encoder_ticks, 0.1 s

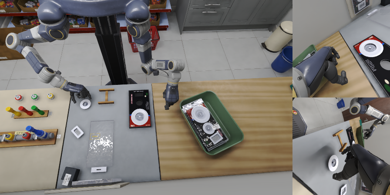R joints 88 67 -112 121 90 -48 -90, 351 -155 54, 48 13 -87, -26 97 0, 54, tips 15 -1 124, 15 93 126, 6 44 74, -9 40 66, -21 39 59. L joints 50 20 -11 114 34 -103 -19, 416 348 98, 2 -16 -99, -100 0 -2, 31, tips 16 -15 107, 16 -78 107, 6 -44 74, -9 -40 66, -21 -39 59. Torso joints 598. Base. Camera 809 203 951, -45 4 -89, 5 100 2
3053,2809,778,3429,3077,1499,1030,54,15,-1,124,15,93,126,6,44,74,-9,40,66,-21,39,59,2614,2272,1928,3341,2433,879,1831,31,16,-15,107,16,-78,107,6,-44,74,-9,-40,66,-21,-39,59,598,0,0,2048

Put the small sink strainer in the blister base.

3052,2807,776,3429,3073,1501,1034,54,15,0,124,15,94,126,6,44,74,-10,40,66,-21,39,59,2614,2272,1928,3341,2432,879,1831,31,16,-15,107,16,-78,107,6,-44,74,-10,-40,66,-21,-39,59,598,0,0,2048
